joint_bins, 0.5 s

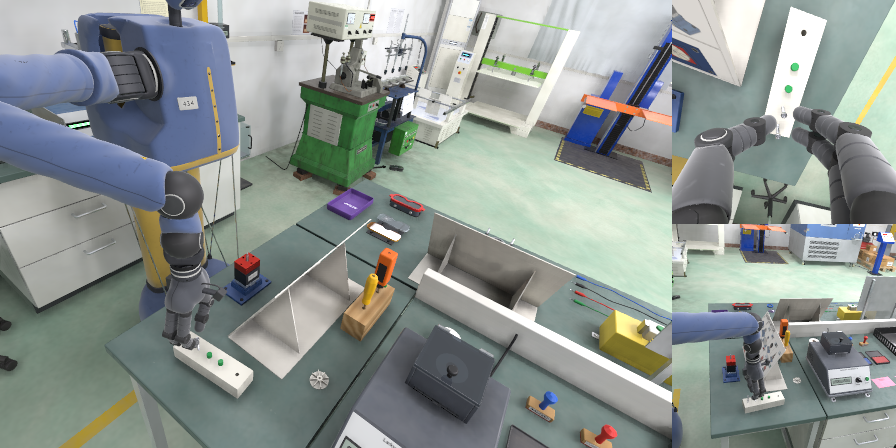R joints 113 59 -125 105 -71 3 -156, 730 -483 104, 6 -3 -100, 33 -94 5, 20, tips 0 -21 176, 15 21 178, -15 21 178. Torso joints 703. Base. Camera 1223 -785 826, -41 72 -57, 80 57 15

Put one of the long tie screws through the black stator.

121 127 127 126 134 124 127 17 128 130 128 128 126 128 128 126 128 128 128 128 128
